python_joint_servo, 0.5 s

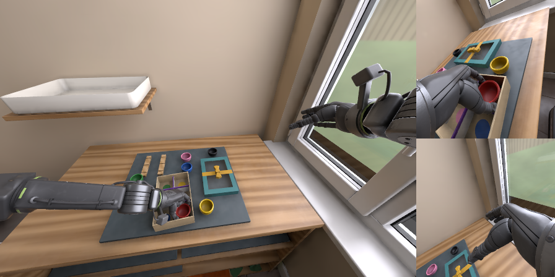R joints 35 106 -1 142 73 -65 129, 427 -290 385, 64 49 -59, 61 -79 0, 81, tips 13 -10 103, 18 89 104, 3 90 105, -11 90 102, -24 88 86. L joints 99 44 -124 127 47 -33 71, 406 47 49, -14 -17 -98, -77 64 0, 30, tips 13 -12 104, 13 -72 105, 5 -37 53, -9 -36 47, -18 -35 43. Torso joints 606. Base. Camera 140 -12 553, 81 -11 -58, -13 -99 0
right.servo_j([0.609, 1.852, -0.012, 2.471, 1.279, -1.136, 2.254])
right.gripper.move(0.081)
right.move_thumb(0.013, -0.010, 0.103)
right.move_index(0.018, 0.089, 0.104)
right.move_middle(0.003, 0.090, 0.105)
right.move_ring(-0.011, 0.090, 0.102)
right.move_little(-0.024, 0.088, 0.086)
left.servo_j([1.736, 0.764, -2.156, 2.221, 0.812, -0.581, 1.231])
left.gripper.move(0.030)
left.move_thumb(0.013, -0.012, 0.104)
left.move_index(0.013, -0.072, 0.105)
left.move_middle(0.005, -0.037, 0.053)
left.move_ring(-0.009, -0.036, 0.047)
left.move_little(-0.018, -0.035, 0.043)
torso.move(0.606)
base.move(0.000, 0.000, 0.000)

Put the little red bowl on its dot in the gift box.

left.servo_j([1.729, 0.766, -2.156, 2.219, 0.803, -0.581, 1.232])
left.gripper.move(0.028)
left.move_ring(-0.009, -0.035, 0.047)
left.move_little(-0.018, -0.034, 0.043)
